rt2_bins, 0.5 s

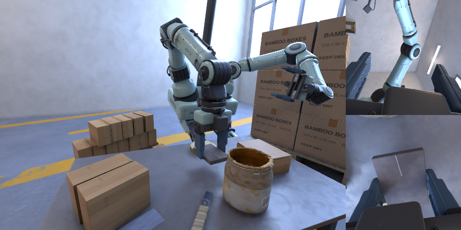R 466 -255 60, 0 0 -100, 12 -99 0, 65. L 360 93 245, -3 -96 28, 2 27 96, 94. Camera 867 -486 292, -93 27 -26, 28 96 -1

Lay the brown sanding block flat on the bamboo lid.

0 139 206 148 128 128 115 106 128 128 128 128 128 128 0
